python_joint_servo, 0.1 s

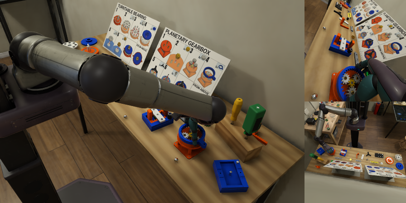R joints 77 80 52 75 -23 56 -99, 468 -297 90, 0 -1 -100, 48 88 -1, 96, tips 15 -10 124, 21 101 126, 4 101 126, -12 98 121, -28 98 105. Torso joints 856. Base. Camera -17 -722 762, 44 62 -64, 82 -58 0
arm.servo_j([1.344, 1.389, 0.915, 1.302, -0.405, 0.969, -1.731])
arm.gripper.move(0.096)
arm.move_thumb(0.015, -0.010, 0.124)
arm.move_index(0.021, 0.101, 0.126)
arm.move_middle(0.004, 0.101, 0.126)
arm.move_ring(-0.012, 0.098, 0.121)
arm.move_little(-0.028, 0.098, 0.105)
torso.move(0.856)
base.move(0.000, 0.000, 0.000)

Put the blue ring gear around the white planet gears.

arm.servo_j([1.341, 1.401, 0.911, 1.298, -0.409, 0.963, -1.740])
arm.gripper.move(0.082)
arm.move_thumb(0.015, 0.005, 0.127)
arm.move_index(0.019, 0.093, 0.128)
arm.move_middle(0.004, 0.098, 0.126)
arm.move_little(-0.028, 0.098, 0.106)
